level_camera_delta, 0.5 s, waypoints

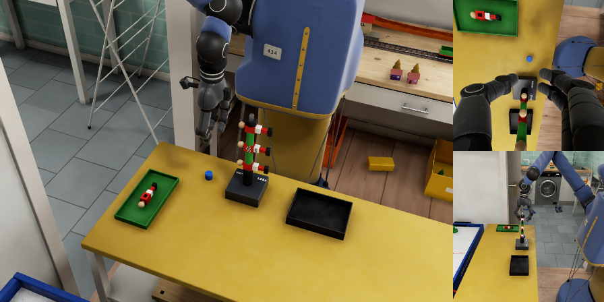R -27 854 1032, -1 100 1, 37 -1 93, 37, tips 0 -31 177, 15 29 178, -15 29 178. Camera 1042, 1 67 74, 100 -2 0

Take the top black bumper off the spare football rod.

R548374475499500500501t500500500i500499500m500499500
